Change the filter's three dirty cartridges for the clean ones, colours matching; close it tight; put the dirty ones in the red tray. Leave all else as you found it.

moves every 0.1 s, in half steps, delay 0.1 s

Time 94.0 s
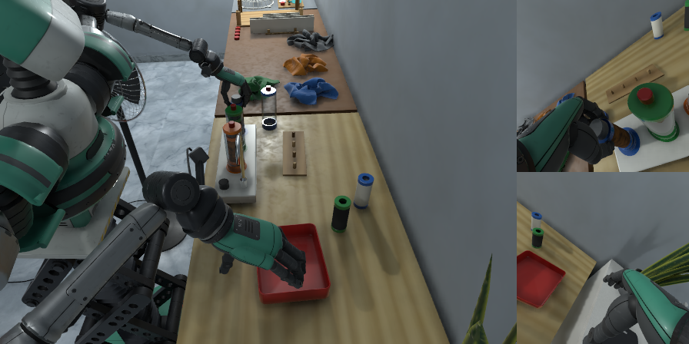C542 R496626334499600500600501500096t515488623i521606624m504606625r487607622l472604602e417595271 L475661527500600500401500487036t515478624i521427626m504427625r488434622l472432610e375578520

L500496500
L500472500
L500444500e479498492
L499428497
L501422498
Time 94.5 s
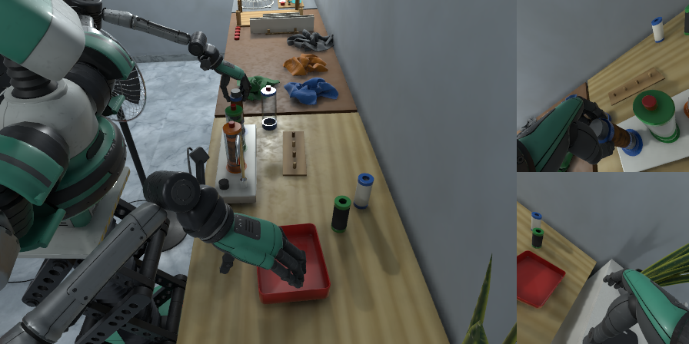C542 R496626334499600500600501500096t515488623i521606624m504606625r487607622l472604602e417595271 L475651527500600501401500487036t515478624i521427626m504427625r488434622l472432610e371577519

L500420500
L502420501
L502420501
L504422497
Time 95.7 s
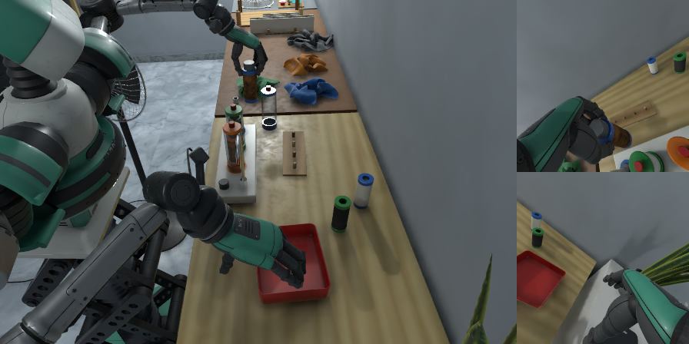C542 R496626334499600500600501500096t515488623i521606624m504606625r487607622l472604602e417595271 L490620500500600500401500487036t515478624i521427626m504427625r488434622l472432610e384580523

L528508393
L523512393
L521516392
L519518393
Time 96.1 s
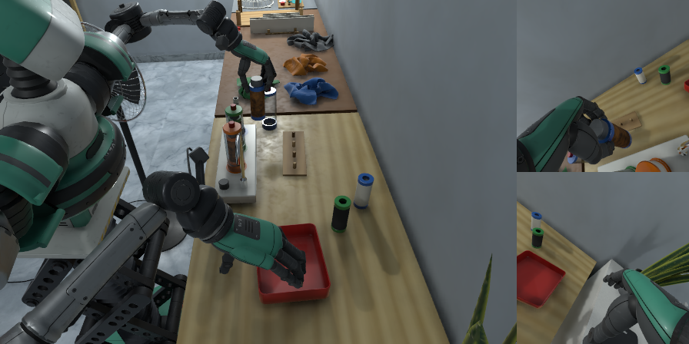C542 R496626334499600500600501500096t515488623i521606624m504606625r487607622l472604602e417595271 L496622478500600500401500487036t515478624i521428626m504427625r488434622l472432610e402589526

L517520392
L516524394
L514528393
L511530394e594544444
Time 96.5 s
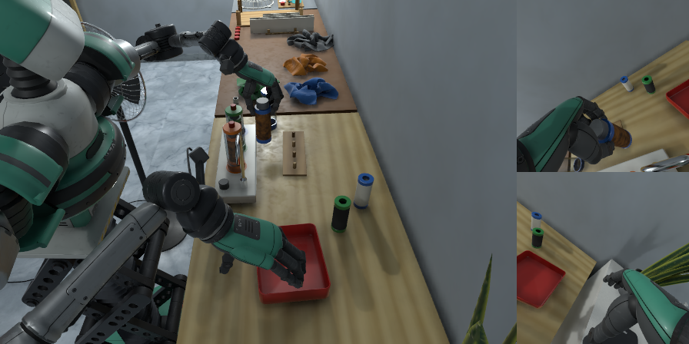C542 R496626334499600500600501500096t515488623i521606624m504606625r487607622l472604602e417595271 L500628452500600500401499487036t515478624i521427626m504427625r488434622l472432610e430606517

L509532395501502498500e585536439
L506536396e577536433
L503540397e568538429
L503542399e561532425
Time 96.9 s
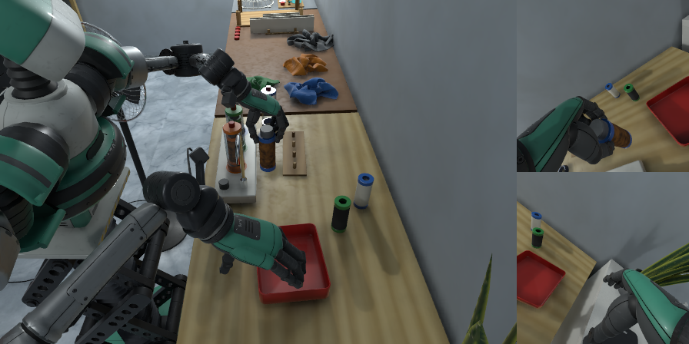C542 R496626334499600500600501500096t515488623i521606624m504606625r487607622l472604602e417595271 L501636430500600500401500487036t515478624i521428626m504427625r488434622l472432610e447614503

L501548402e552530425
L497552405e543532425
L494556408e533534427
L490560415e524532432
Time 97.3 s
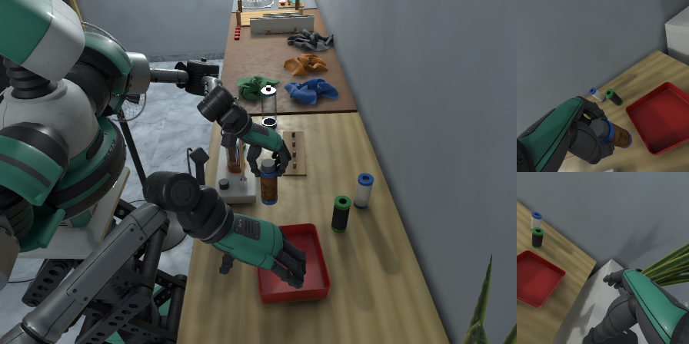C542 R496626334499600500600501500096t515488623i521606624m504606625r487607622l472604602e417595271 L501647410500600501401500487036t515478624i521427626m504427625r488434622l472432610e457620487

L488556429e516528445
L488548447e509522458
L492526471
L498508490
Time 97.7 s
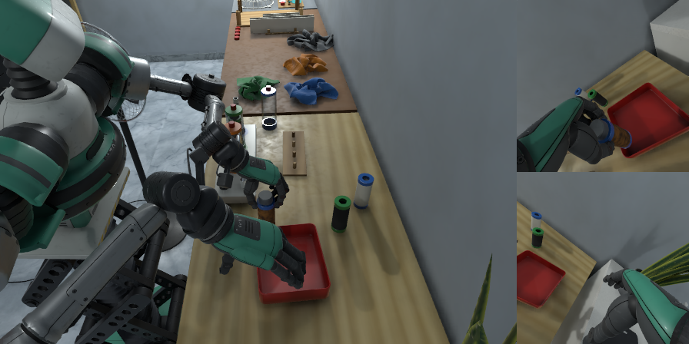C542 R496626334499600500600501500096t515488623i521606624m504606625r487607622l472604602e417595271 L499656398500600501401500487036t515478624i521428626m504427625r488434622l472432610e459624479

L500500500
hold
hold
hold
L505520503
